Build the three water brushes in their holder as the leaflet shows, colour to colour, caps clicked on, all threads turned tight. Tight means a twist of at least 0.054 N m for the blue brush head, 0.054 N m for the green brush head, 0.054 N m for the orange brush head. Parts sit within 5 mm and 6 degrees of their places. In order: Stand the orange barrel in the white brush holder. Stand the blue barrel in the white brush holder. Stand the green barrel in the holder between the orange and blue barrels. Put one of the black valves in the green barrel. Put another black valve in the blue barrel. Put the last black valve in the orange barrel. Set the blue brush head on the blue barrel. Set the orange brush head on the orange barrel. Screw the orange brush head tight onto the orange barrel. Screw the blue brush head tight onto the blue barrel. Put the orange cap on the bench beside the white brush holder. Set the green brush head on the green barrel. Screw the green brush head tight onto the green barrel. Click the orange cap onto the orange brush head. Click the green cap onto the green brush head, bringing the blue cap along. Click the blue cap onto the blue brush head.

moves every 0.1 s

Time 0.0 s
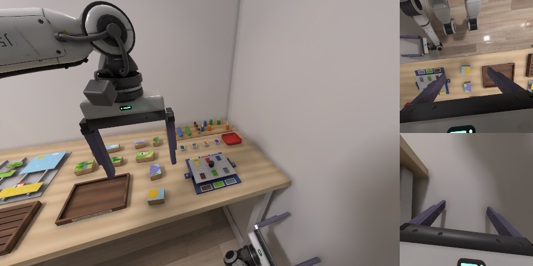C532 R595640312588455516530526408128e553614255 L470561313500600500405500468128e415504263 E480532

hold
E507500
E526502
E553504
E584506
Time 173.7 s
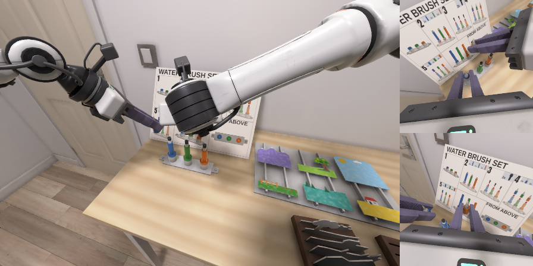C538 R497560348493557582600501507018e571494300 L475562341550577540562500421019e391504256 E488538

R530510462500509499500e500494496 L531511507500508500500
R526511467500508499500e496496497 L517512504
R520512473500507499500e494498500 L505512501
R512513485e493502502 L499510500
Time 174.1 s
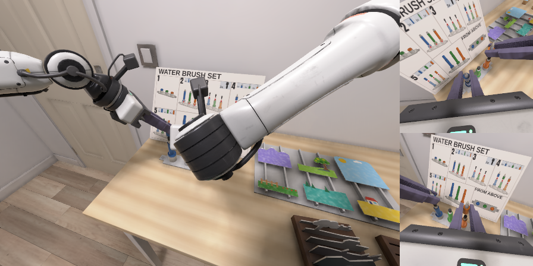C538 R507564335502557582600500497018e570492299 L481567343552577537558500418019e396506262 E488538

R504513495499502500500 L499507500
R500511500
R500507500
R500503500
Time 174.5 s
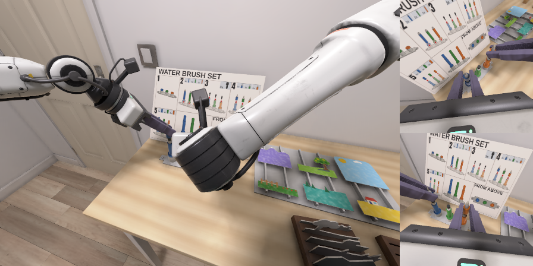C538 R508568335503557582600500496018e569494300 L481568343552577537558500418019e395507262 E488538

hold
hold
R499501501 L499501500
R498502501 L499503501
R499505500 L499506501
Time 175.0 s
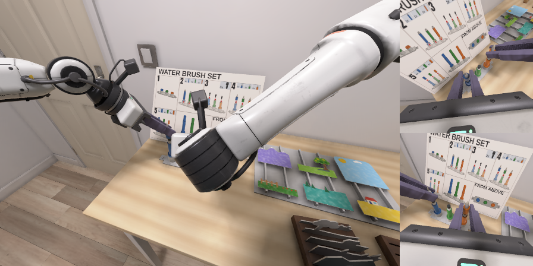C538 R507569335503557582600500496018e568494301 L480569343552577537558500418019e395507262 E488538

R500507500 L500507500
R500508500 L500508499
R500508500 L500509500
R500507500 L500507500
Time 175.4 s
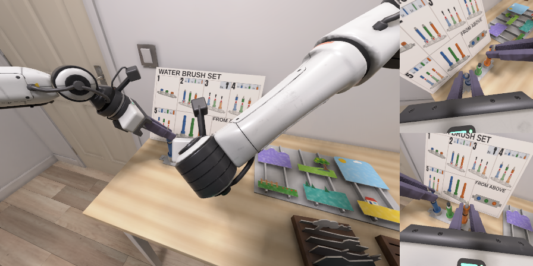C538 R508572335503557582600501496018e567496302 L480572343552577537558500418019e395509263 E488538

R500506500 L500505500
L500503500
R500502500 L500502500
hold
hold
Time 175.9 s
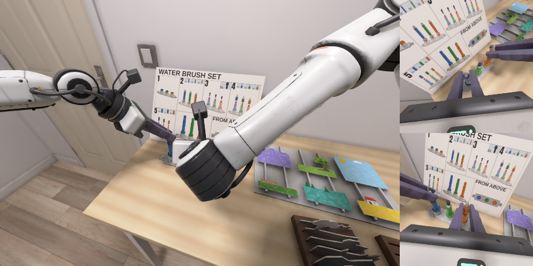C538 R507573335503557582600500496018e566497302 L480573343552577537558500418019e395509263 E488538

R500500500
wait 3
R500500501500500500515 L500502500500501500514
hold
hold
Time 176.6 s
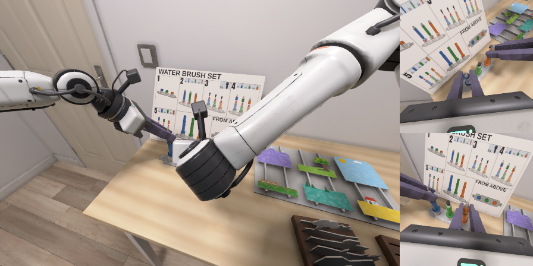C538 R508573335503557582600500496018e566497302 L480573343553577537557500418029e395510263 E488538

hold
hold
hold
R500501500499496500500 L499498500
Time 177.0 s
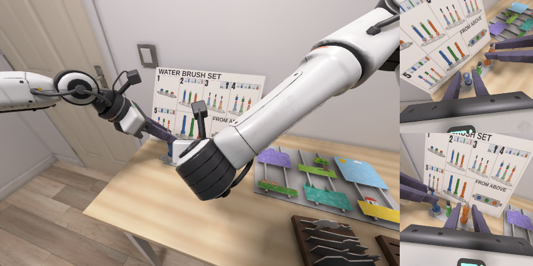C538 R508573335503557582600500496033e566497302 L480574343553577537557500418033e395510263 E488538

R499502499497486499500 L498495499
R498502499494475498500 L498491498
R499501499491465497500e578505481 L498488498
R499501498491460497500 L497487497500499500503
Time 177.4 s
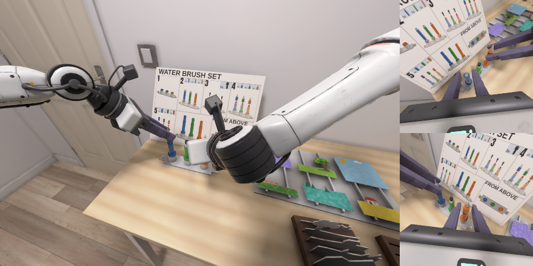C538 R507574335478564573595498530033e588498298 L479570342553576537557500418033e394509262 E488538

R498500497493464497500e565511471 L498486494500497499500
R498500497495471497500e537500474 L498485492501494499500
R498499497495475496500 L497483491501492498500
R499499498495475496500 L499483490501492498500
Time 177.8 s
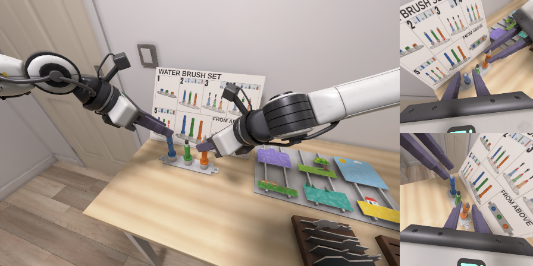C538 R507574334454571553575499566033e608499287 L478565340551575541562501422036e392504257 E488538

R499500499496476496500e510505494 L504486487501492499500
R499500500498477496500e510517502 L507489482502492499500
R499500499498477495500e509528509 L509490480502491498500
R500501498498476495500 L510489480502490498500
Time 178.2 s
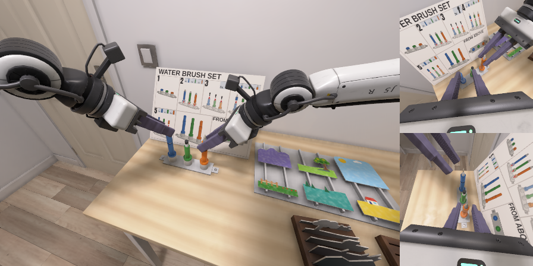C538 R506574334444576531547499588033e613506287 L480559333547573549572501430036e393494250 E488538

R500501497498474495500e499527514 L513491478502489498500
R500500498499470493500e491529520 L518496473502488498500
R501501498499467492500 L521500471502487497500e520478494
R501501498500463492500 L524506471502485498500e518494513
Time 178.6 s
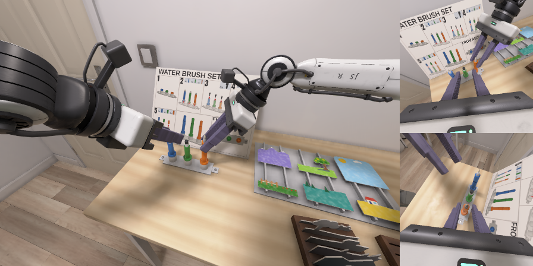C538 R506574333445583501501500600033e609516295 L488556321539569561584501446036e401482244 E488538

R500500498502459491500 L529512472504483497500e528502533
R501501499504456491500 L533518476505481497500e551498541
R502501500506453491500 L534528489505480497500e575498546
R502501500507451491500 L531537503506479497500e587509545
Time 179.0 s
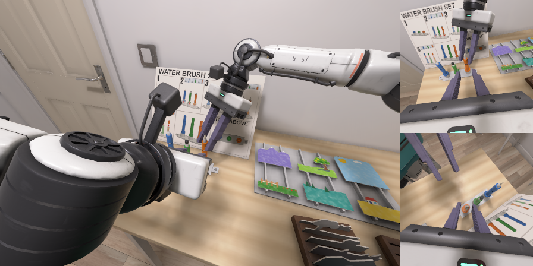C538 R507574332465590474440499580033e591516305 L501564311522564574596501470036e423481261 E488538

R501501501509450492500e451492512 L522540520506479497500e580522539
R501501501511450493500 L511539532506479498500e565530530
R501500501512450496500 L504534537506481499500e548535525
R501500500512450498500 L500528535505484500500e527540523
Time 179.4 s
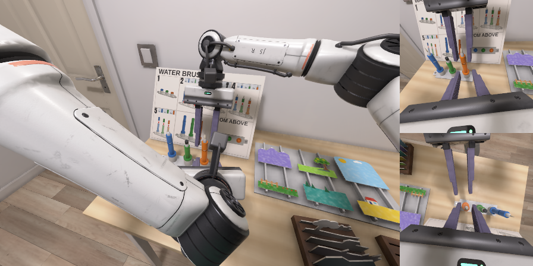C538 R507575333495596474401500517033e573513309 L508580323499556583600500501036e453493275 E488538

R501500501512450501500 L497520528502491500500e508532517
R500500501512450503500 L496514520e495522512
R500499500511450505500 L497508513e491515508
R500500500509453506500 L498505508500500500479e493512506
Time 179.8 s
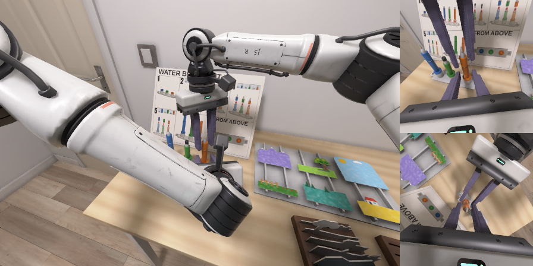C538 R508575333505600492417500444033e573512308 L508587332493554584600500509036e453504281 E488538

R500500500506462505500 L499502505
R500500500504474504500 L500502503
R499500500501487503500
R500500500500497501500
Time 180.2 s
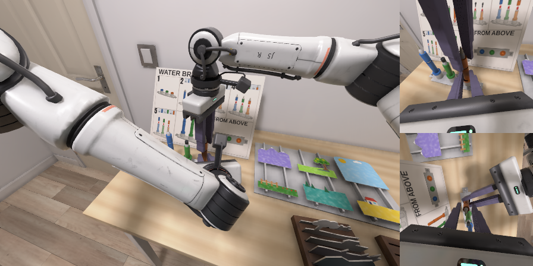C538 R507575333500600500447500415033e578513308 L507588334492554584600500509018e452506282 E488538

hold
L500500500500500500496
hold
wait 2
R500500500499500500480
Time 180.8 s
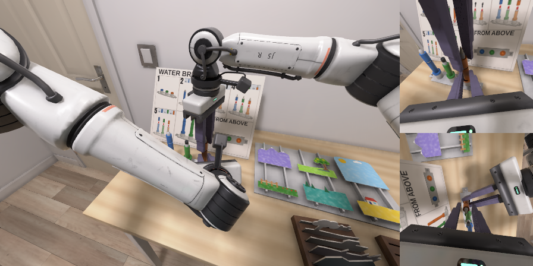C538 R507575333500600500446500416033e578513308 L507588334492554584600500509018e452506282 E488538

hold
hold
hold
R499500500
